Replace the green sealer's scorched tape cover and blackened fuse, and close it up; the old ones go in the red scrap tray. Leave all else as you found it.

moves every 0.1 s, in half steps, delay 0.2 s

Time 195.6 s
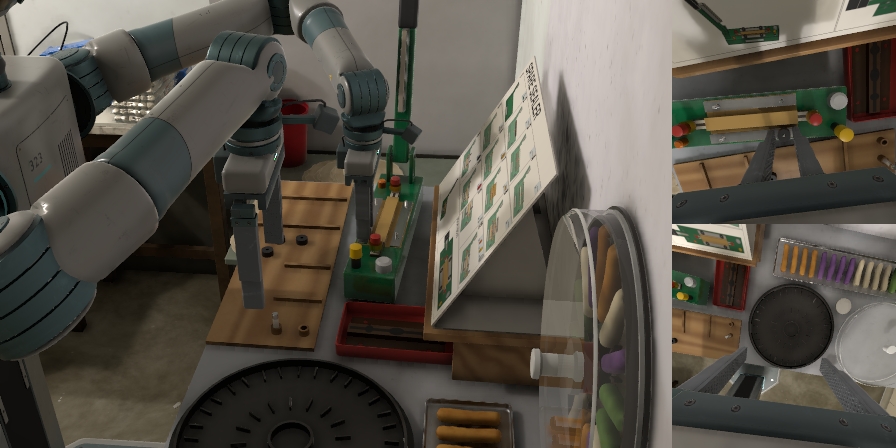C532 R472647457500600500489500401128e428598387 L506698559500600500504500400030e472615636

L498498500500358498500e500486494
L498498500500358500500
L498498500500358500500
L498498500500356500500e500484492
L498498500500356498500
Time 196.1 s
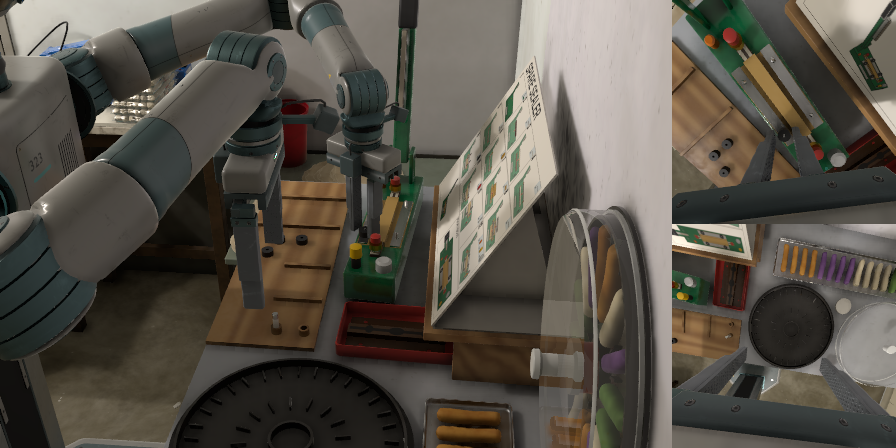C532 R472647457500600500489500401128e428598387 L506698559500600500587500451030e472612635

L498498500500358498500
L498498500500358498500e499484494
L498498500500358498500
L498498500500356498500
L498498500500356500500e500484492
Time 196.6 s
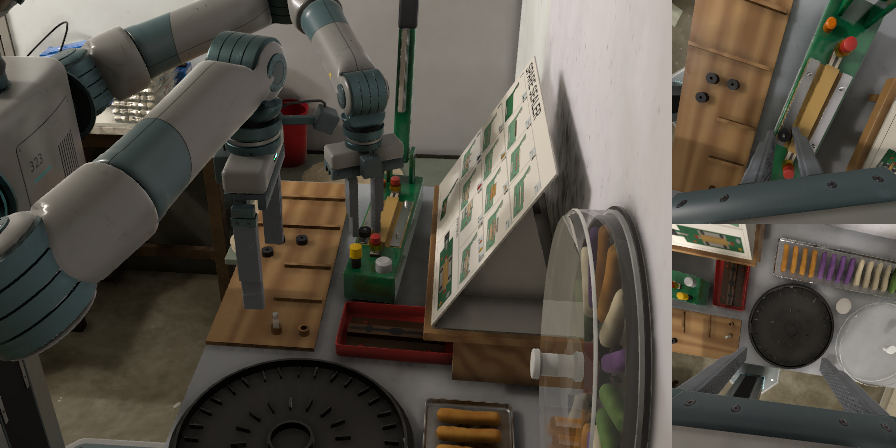C532 R472647457500600500489500401128e428598387 L506698559500600500587500549030e471608633

L498498500500358500500
L498498500500358498500e499476488
L498498500500358498500
L496498501500356498500
L496498501500356500500e499478488
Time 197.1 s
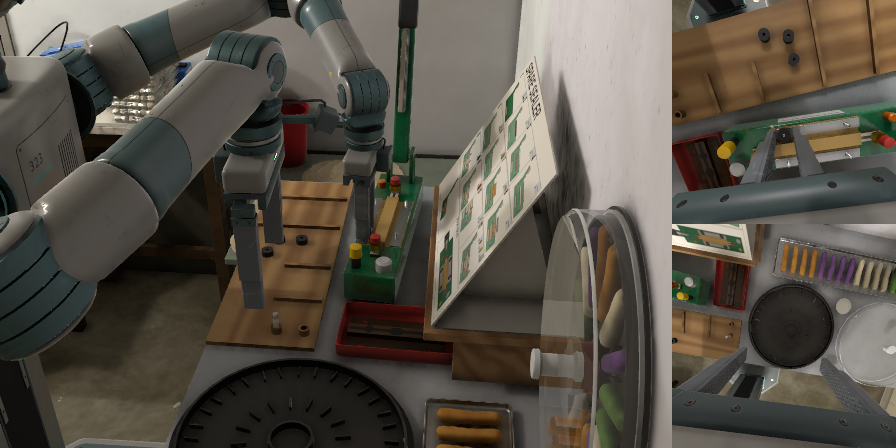C532 R472647457500600500489500401128e428598387 L506698559500600500503500600030e471604632

L499498502500356500500
L500496500500358500500
L498498500500358500500e498476484
L498498500500358498500
L498498500500382498500
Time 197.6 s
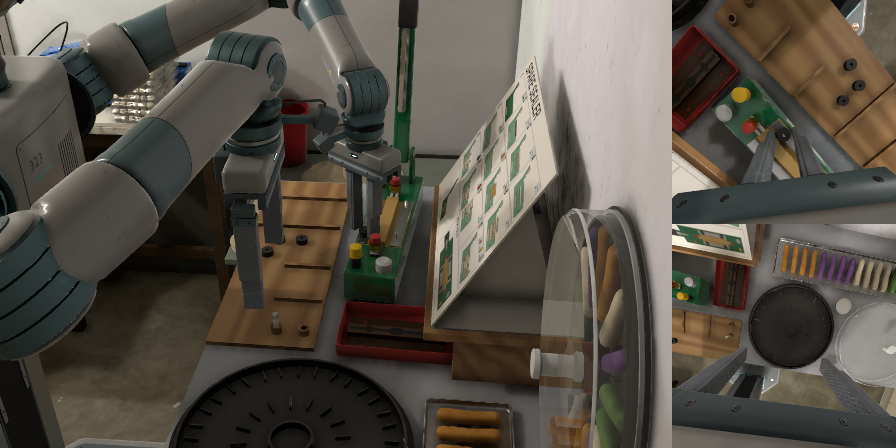C532 R472647457500600500489500401128e428598387 L506698559500600500416500554030e470599630

L496498501500424500500
hold
hold
hold
hold
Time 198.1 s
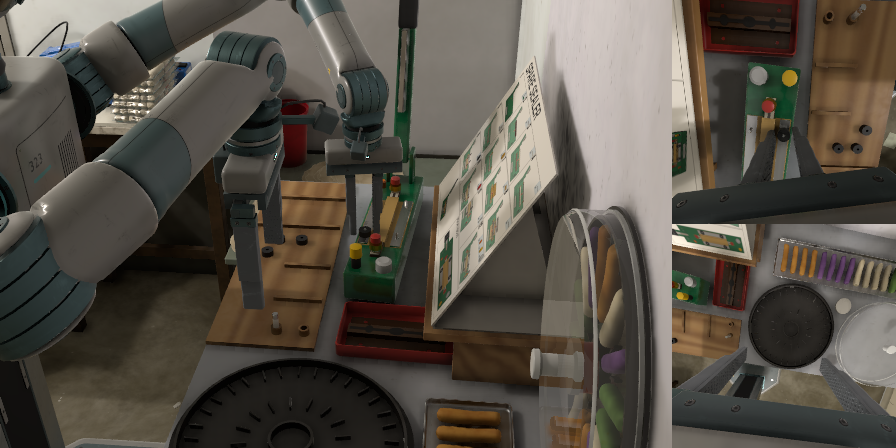C532 R472647457500600500489500401128e428598387 L506698559500600500400500494030e470596628

L498498500500500500484
hold
hold
hold
L498498500500508500493
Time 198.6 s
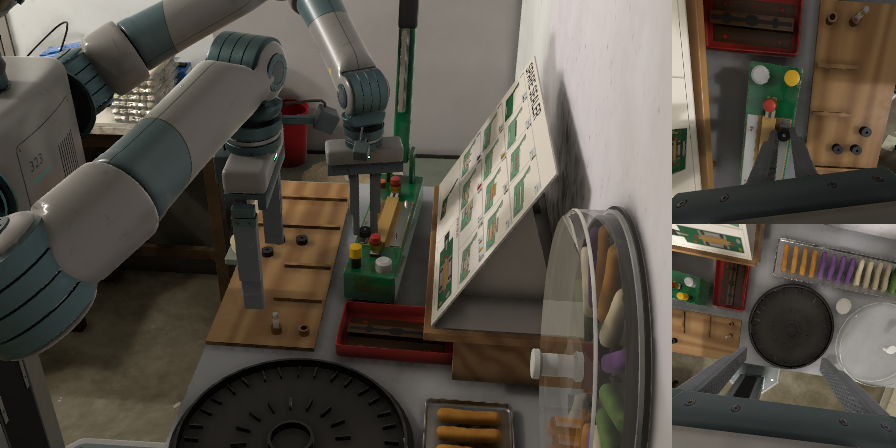C532 R472647457500600500489500401128e428598387 L506698559500600500400500493020e470596628

L498498500500546500500
L498498500500590500500
L498498500500624500500e506524509
L498498500500638500500
L498498500500642500500
L498498500500642500500
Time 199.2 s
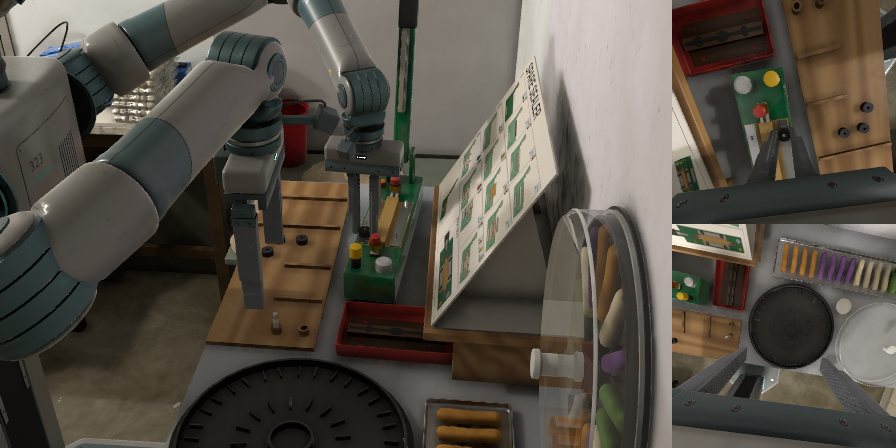C532 R472647457500600500489500401128e428598387 L506698559500600501409499542020e470599630

L498498500498642500500e504526509
L498498500498642500500
L498498500498642500500
L498498500500642500500
L498498500500644500500e503520505
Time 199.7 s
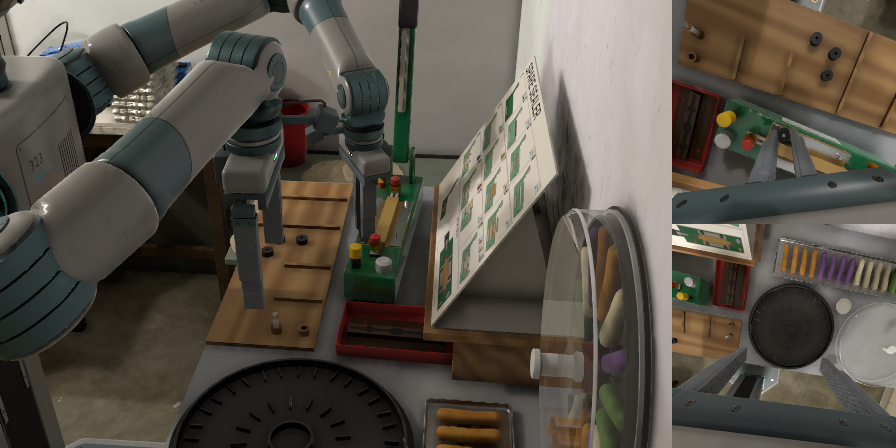C532 R472647457500600500489500401128e428598387 L506698559500600500488500599020e471605632

L498498500500644500500
L498498500500644500500
L498498500500642502500
L498498500500642502500e505522503
L498498500500642500500
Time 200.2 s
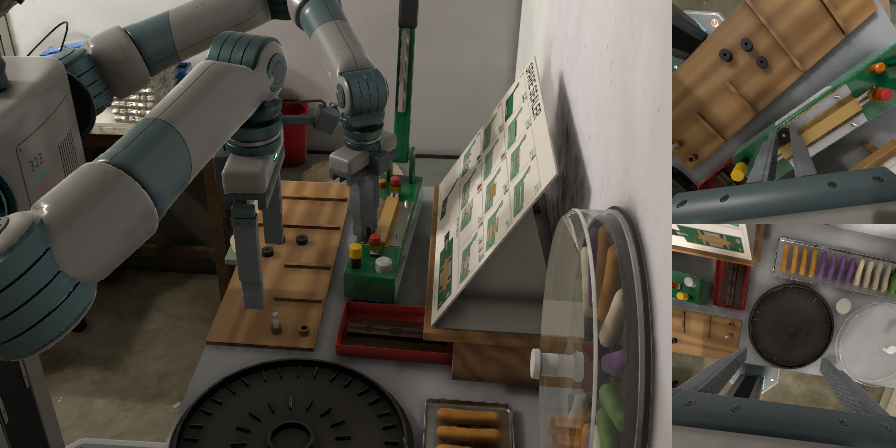C532 R472647457500600500489500401128e428598387 L506698559500600500579500562020e471609634

L498498500500644500500e503518503
L498498500500644500500
L498498500500644500500e504514499
L498498500500642500500
L498498500500642500500
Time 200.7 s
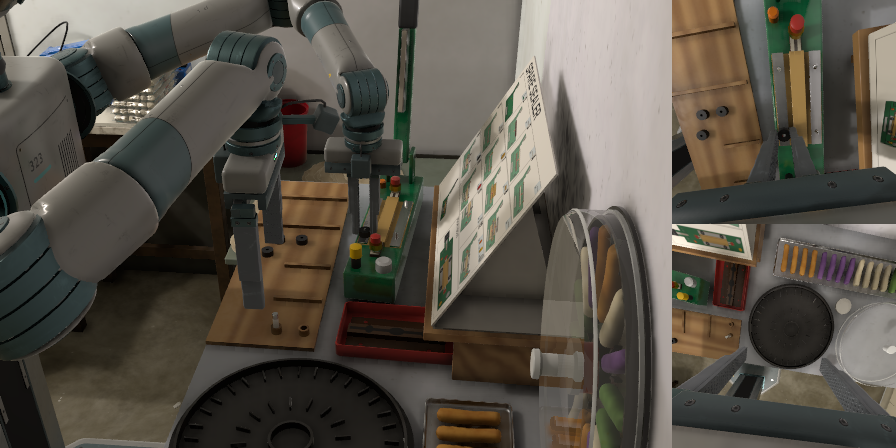C532 R472647457500600500489500401128e428598387 L506698559500600500594500465020e472613635

L498498500500642500500e504516499
L498498500500644500500
L498498500502644500500
L498498500502644500500e505510495
L498498500502642500500
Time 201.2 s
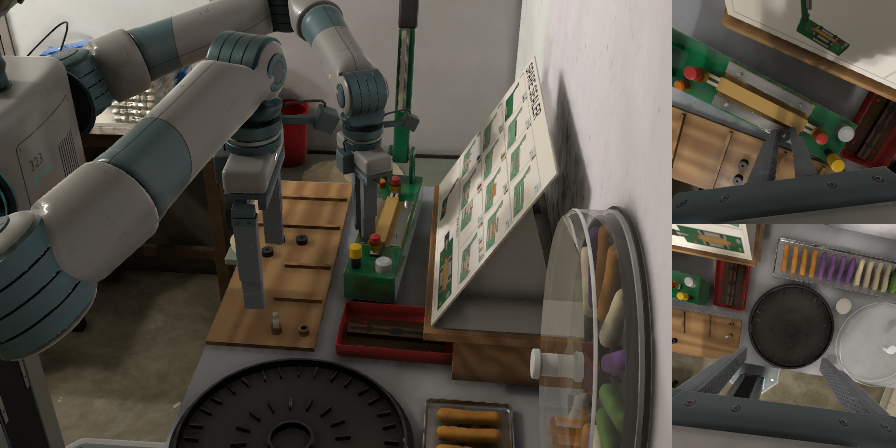C532 R472647457500600500489500401128e428598387 L506698559500600500519499402020e472616636

L498498500502642500500
L498498500502636500500
L498498500502598500500
L498498500502554500500
hold
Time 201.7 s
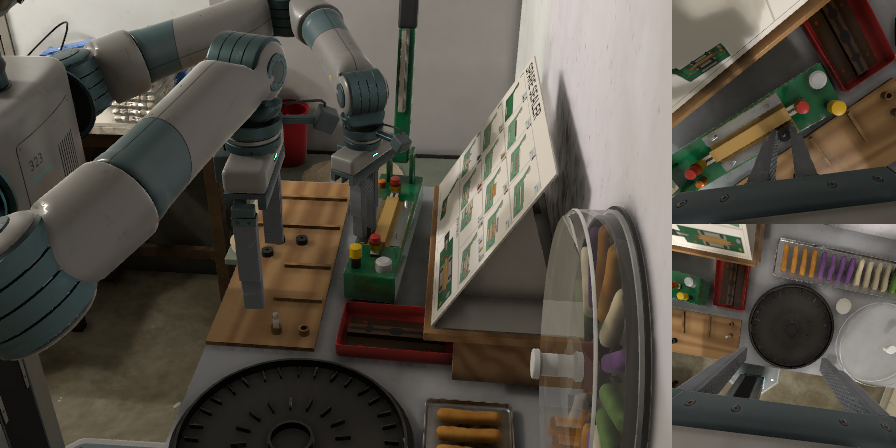C532 R472647457500600500489500401128e428598387 L506698559500600500427500431020e472618637

hold
hold
L498498500500500500500
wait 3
L498498500500500500510
hold
hold
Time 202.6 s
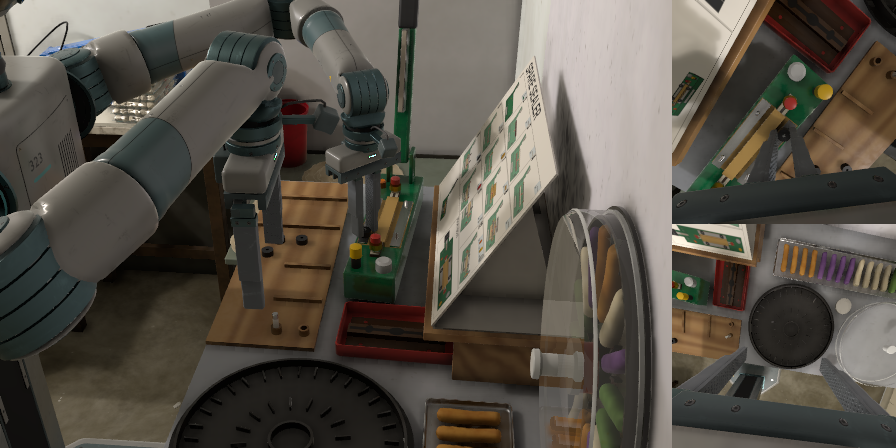C532 R472647457500600500489500401128e428598387 L506698559500600500418500443020e472618636

hold
L498498500500476500500e502494493
L498498500500432500500
L498498500500392500500
L498498500500368500500e501492496
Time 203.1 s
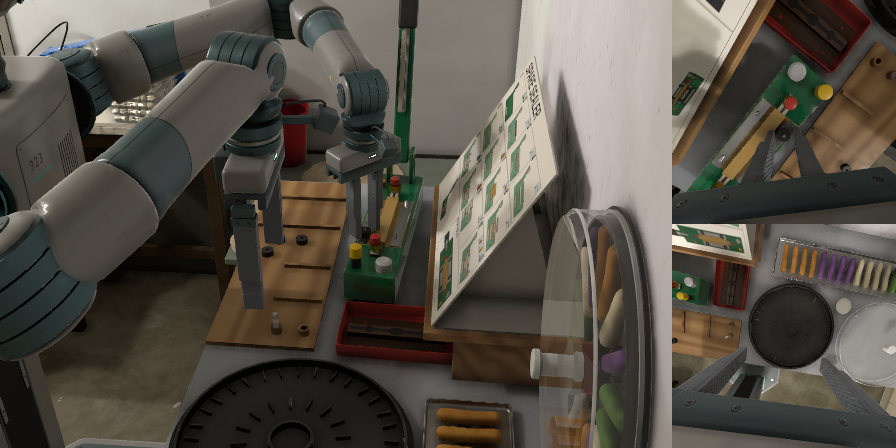C532 R472647457500600500489500401128e428598387 L506698559500600500422500438030e472618636

L498498500500360500500
L498498500500358498500e500486494
L498500500500358498500
L498498500500358498500
L498498500500356500500e500486494
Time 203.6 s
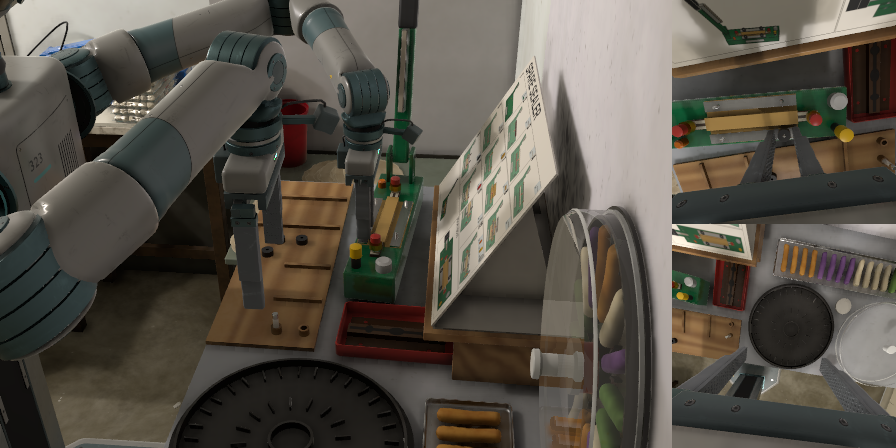C532 R472647457500600500489500401128e428598387 L506698559500600500504500400030e472615636

L498498500500356500500
L498498500500356500500
L498498500500358498500e500486494
L498498500500358498500
L496498501500358498500
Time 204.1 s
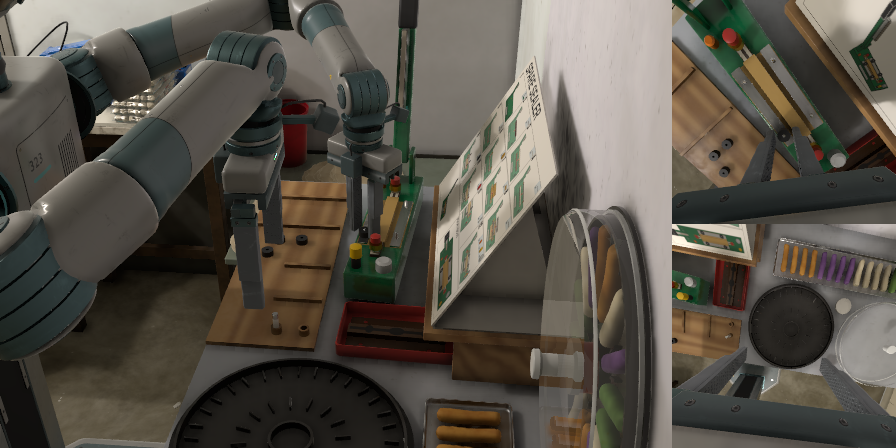C532 R472647457500600500489500401128e428598387 L506698559500600501587500452030e472612635

L496498501498356499500e500486492
L498498500498356500500
L499498502500358500500
L498498500500358500500e499480490
L498500500500358498500
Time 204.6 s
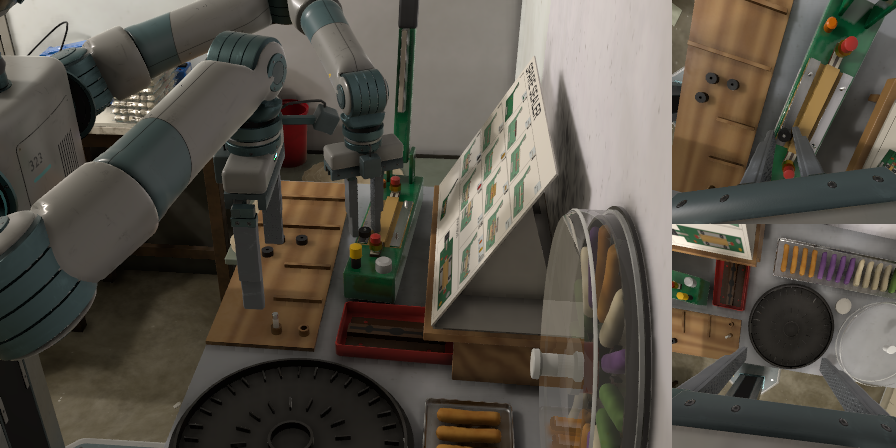C532 R472647457500600500489500401128e428598387 L506698559500600500587500550030e472609634

L498498500500356498500
L498498500500356498500
L498498500500358500500e501482487
L498498500500358500500
L498496500500358500500
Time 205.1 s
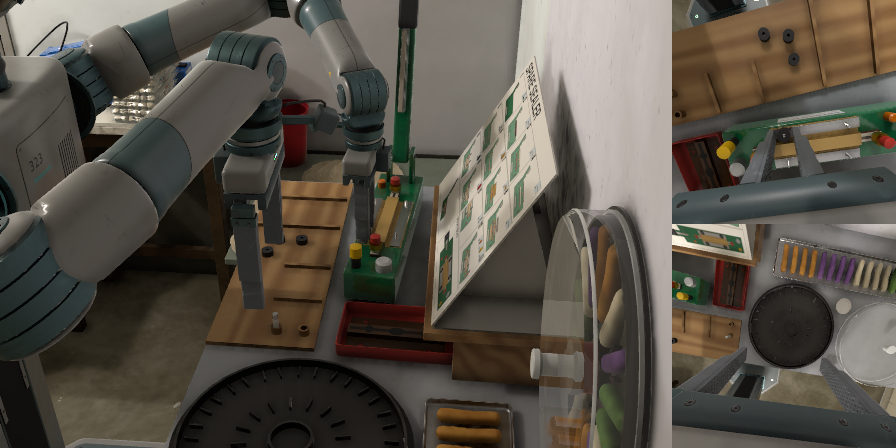C532 R472647457500600500489500401128e428598387 L506699559500600500503500600030e471605632

L498498500500356500500e498476486
L498498500500356498500
L498498500500358498500
L496498501500358500500
L498498500500382500500e500478484
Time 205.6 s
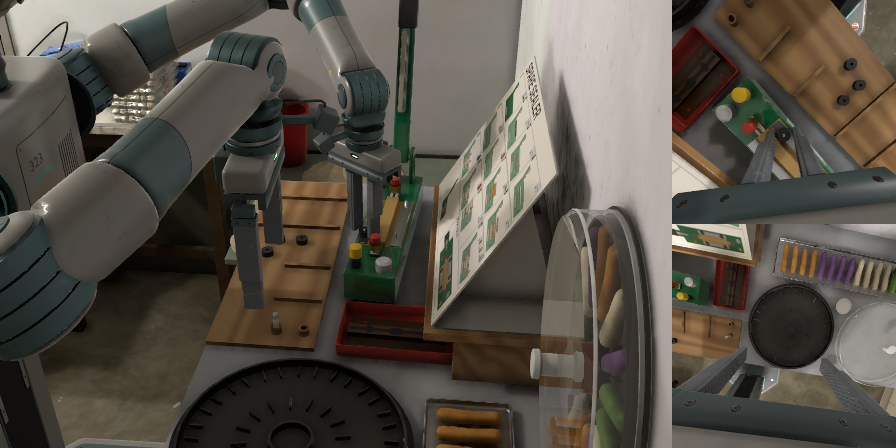C532 R472647457500600500489500401128e428598387 L506698559500600500416500554030e470600630

L499498502500424500500
hold
hold
hold
hold
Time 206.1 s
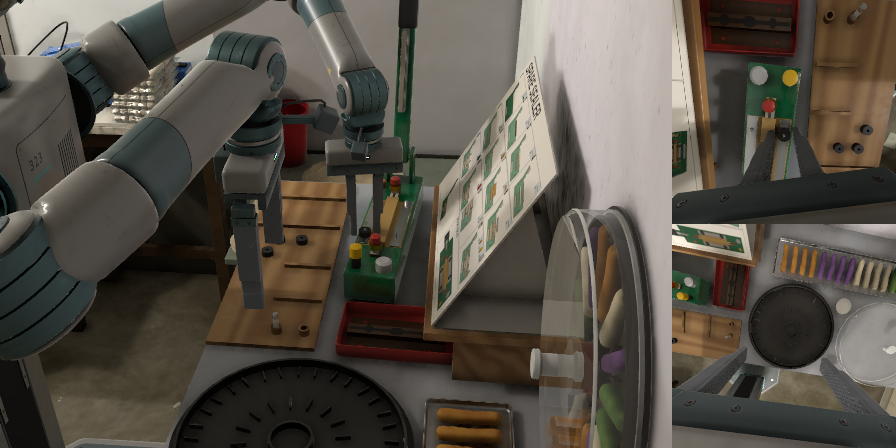C532 R472647457500600500489500401128e428598387 L506698559500600500400500494030e470596628

L498498500500500500484
hold
hold
hold
L498498500500508500500
L498498500500546500491
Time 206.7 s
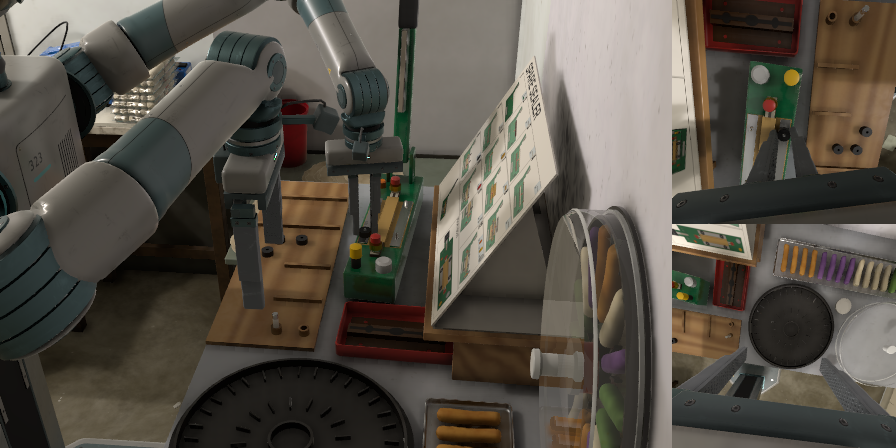C532 R472647457500600500489500401128e428598387 L506698559500600500400500494021e470596628

L498498500500590500500
L498498500500624500500
L498498500500638500500e506528509
L498498500500642500500
L498498500500644500500
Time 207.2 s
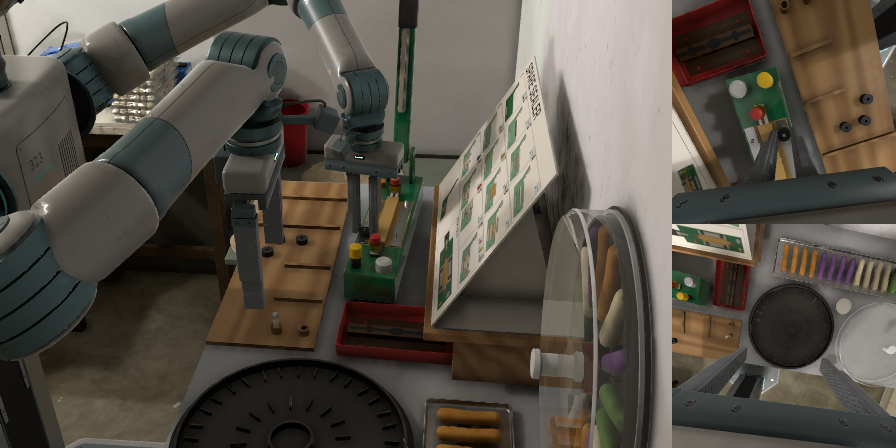C532 R472647457500600500489500401128e428598387 L506698559500600500414500551021e470600630

L498498500500644500500
L498498500500644500500e505524505
L498498500500644502500
L498498500502644501500
L498498500500644500500
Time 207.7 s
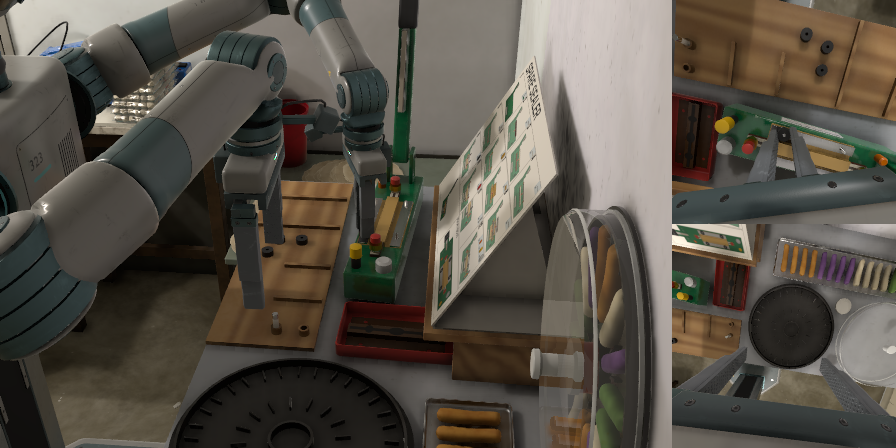C532 R472647457500600500489500401128e428598387 L506698559500600500500500600021e471605633

L498498500500644500500e504518501
L498498500500644500500
L498498500500644500500
L498498500500644500500
L498498500500644500500e504518501
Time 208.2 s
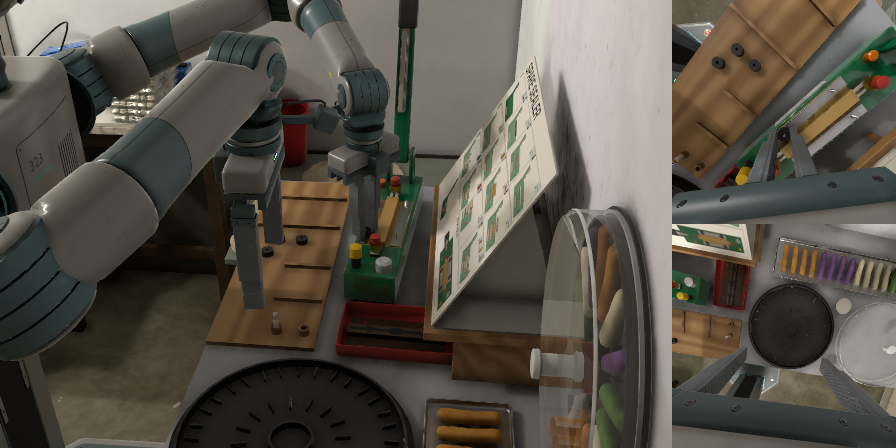C532 R472647457500600500489500401128e428598387 L506698559500600500586500552021e471609634

L498498500500644500500
L499498502500644500500
L499498502500644500500e504516499
L499498502500644500500
L498498500500644500500
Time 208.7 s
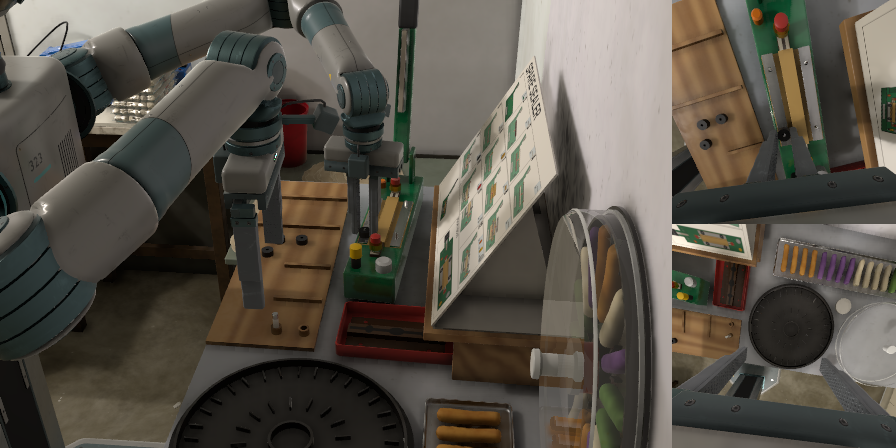C532 R472647457500600500489500401128e428598387 L506698559500600500588500453021e472613635

L498498500500636500500
L498498500502600500500
hold
L498498500500524500500
hold
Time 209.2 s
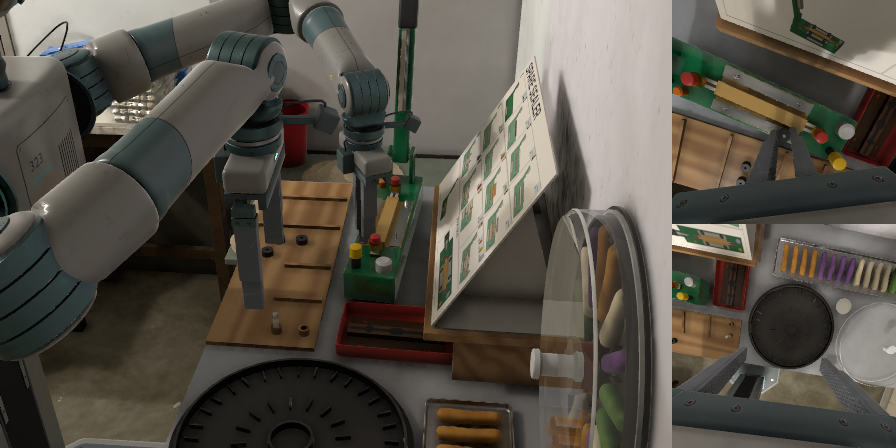C532 R472647457500600500489500401128e428598387 L506698559500600500528500404020e472616636

L496498501500506500500
hold
hold
L496498501500548500500e503502495
L498498500500584500500
L498498500500582500500
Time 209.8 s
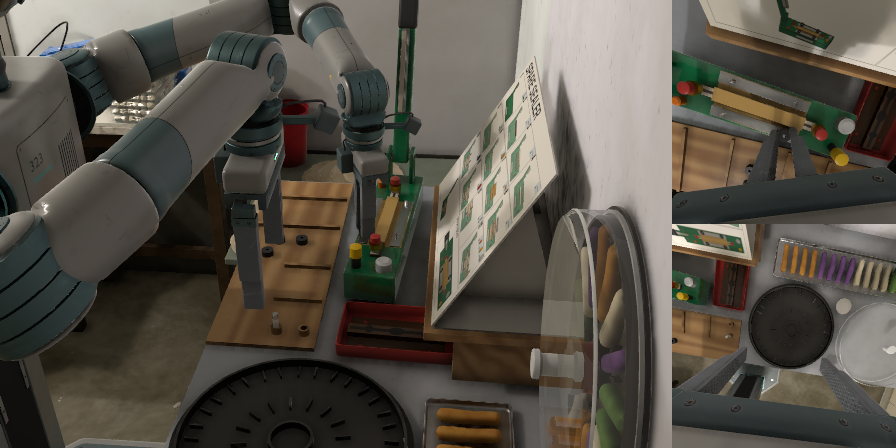C532 R472647457500600500489500401128e428598387 L506698559500600500521500402020e472616636

L498498500500552500500
hold
hold
hold
hold
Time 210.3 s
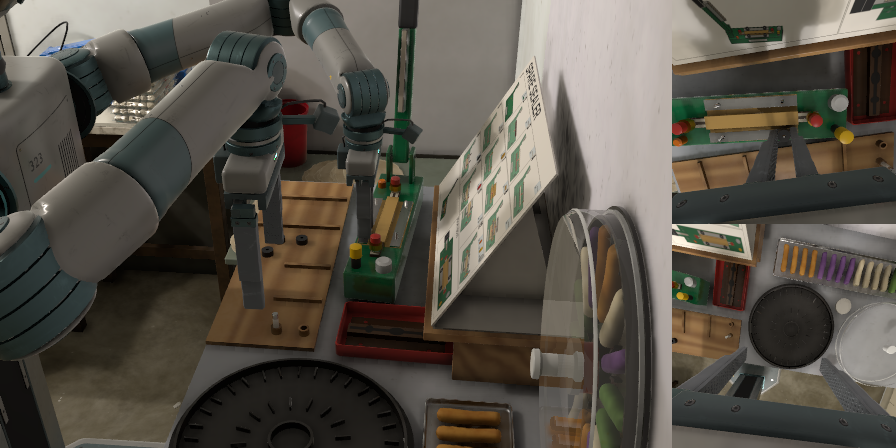C532 R472647457500600500489500401128e428598387 L506698559500600500486500401021e472617636

L496498501500502500510
L496498501500502500508
L498498500
hold
L498494500
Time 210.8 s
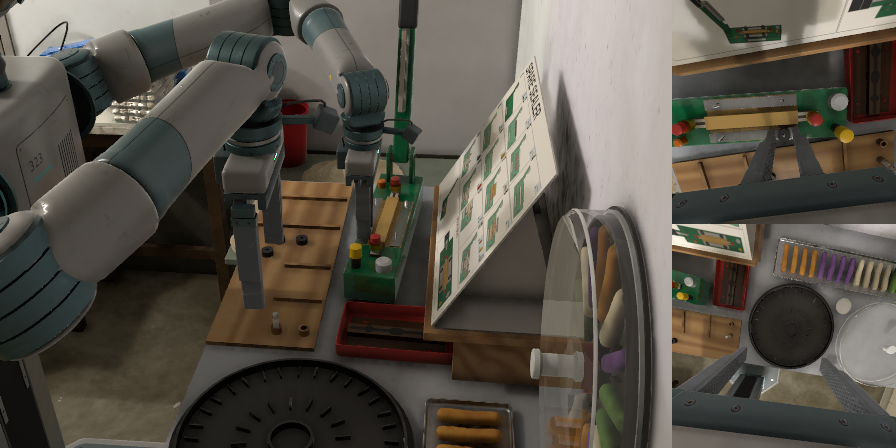C532 R472647457500600500489500401128e428598387 L506698559500600500485500401029e472617636

L498486500
L487474507500492500500
L470466518500476500500
L442466533500462500500e471474540
L416476550500452500500e458478560
L394490562500450500500e448486573
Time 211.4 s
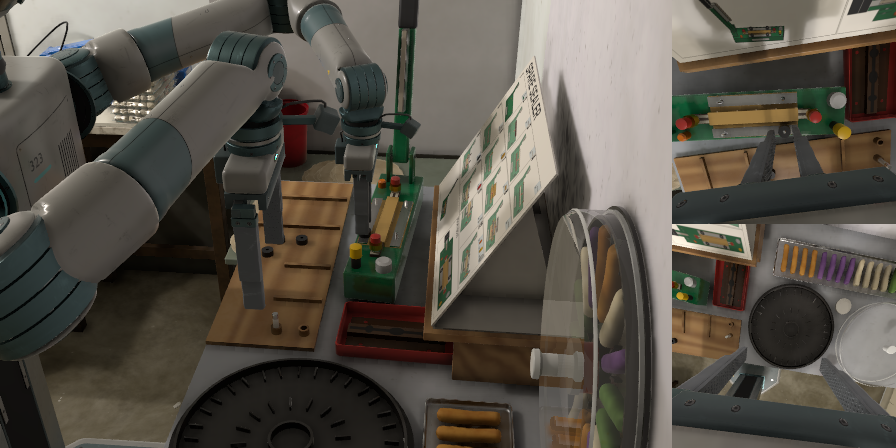C532 R472647457500600500489500401128e428598387 L504695560500600500492500400029e470614639

L385498566500448500500e442498581
L390518563500448500500e446510573
L405548555500450502500e459526558
L430574541500450502500e477540539
L458586523500450502500e495548520
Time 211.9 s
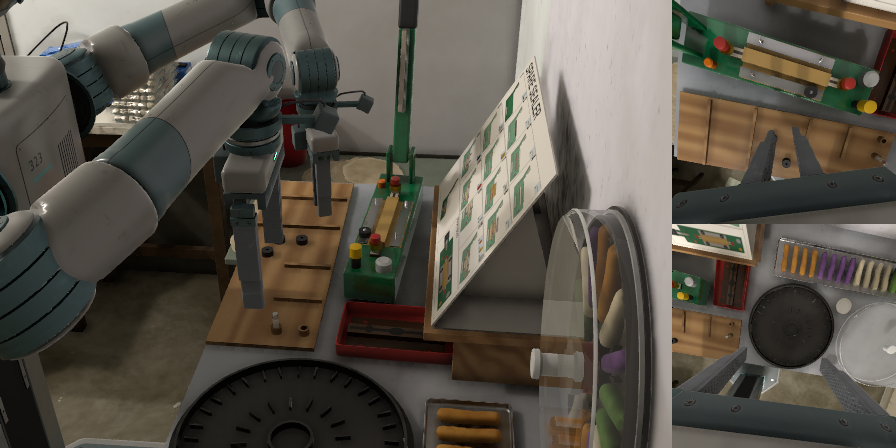C532 R472647457500600500489500401128e428598387 L483694573501600500528499404029e459613655

L482574509500458502500e507540502
L492546502500474500500
L498518500500488500500
hold
hold
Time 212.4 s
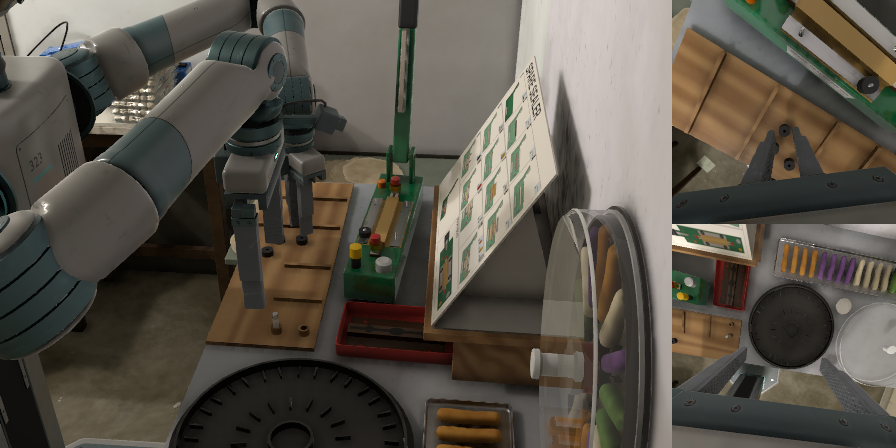C532 R473647457500600500489500401128e428598387 L476708577500600500554500416029e458620657

hold
L500512498500484500500
L500524498500470500500
L500528498500470500500
L498522500
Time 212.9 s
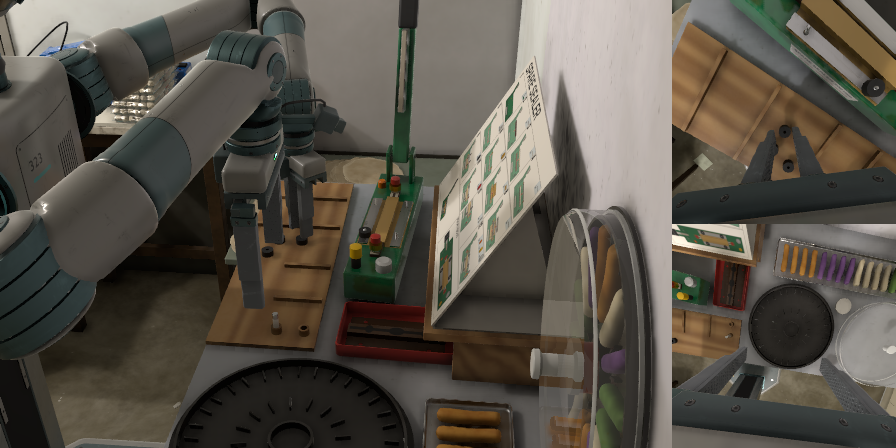C532 R472647457500600500489500401128e428598387 L476710577500600500558500419029e458621657

L498512500
hold
hold
hold
L498498499500500500482
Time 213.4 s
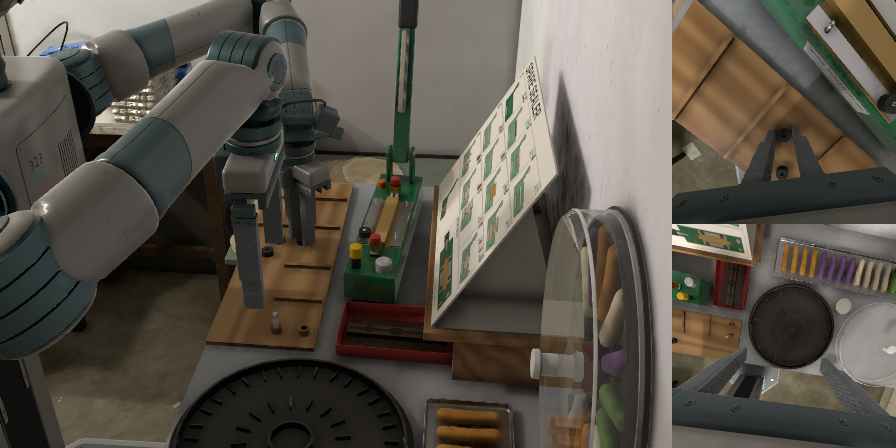C532 R472647457500600500489500401128e428598387 L476713576500600500567500425029e459623656

hold
hold
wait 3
L498486500500492500500
L498464500500476500500
L500432500500462498500
